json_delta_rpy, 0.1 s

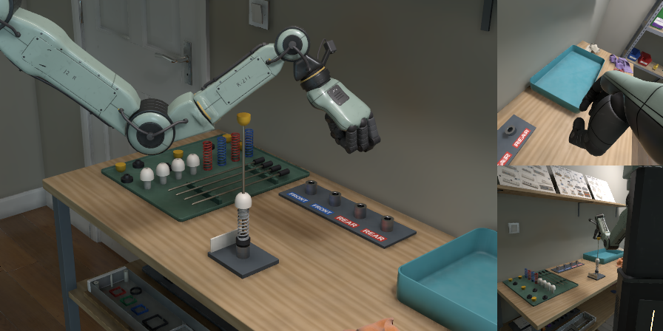R 804 117 301, 12 29 -95, 78 -62 -9, 7, tips 23 38 129, 24 75 131, 8 52 90, -13 48 80. Base. Camera 758 -1469 947, -10 91 -40, 99 12 1

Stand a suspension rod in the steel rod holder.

{"base": {"forward": 0.2, "left": 0.0, "turn_left": 2.1}}
